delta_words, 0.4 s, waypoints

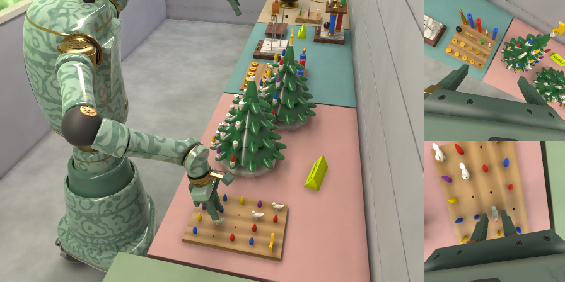R 9 835 801, 30 95 -7, -24 1 -97, 29. L 100 497 1592, 50 87 -1, 0 -1 -100, 110. Base. Camera 901, 0 59 81, 100 1 0

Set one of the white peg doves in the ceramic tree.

R down 20 tipaway 0 close 3 B500500500
